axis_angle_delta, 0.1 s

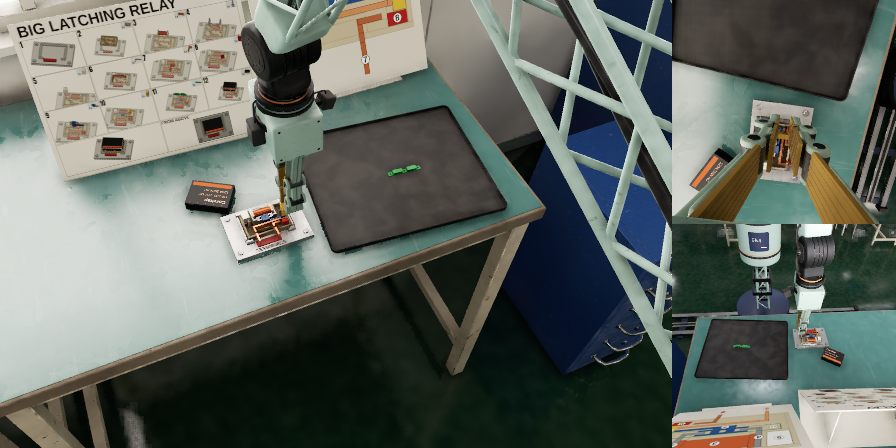R 821 176 77, 0 0 -100, -100 -2 0, 15. Camera 134 393 975, 54 -24 -81, -38 -92 2

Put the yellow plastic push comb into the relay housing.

position: 0.0 0.0 -0.2; gripper: 1.1
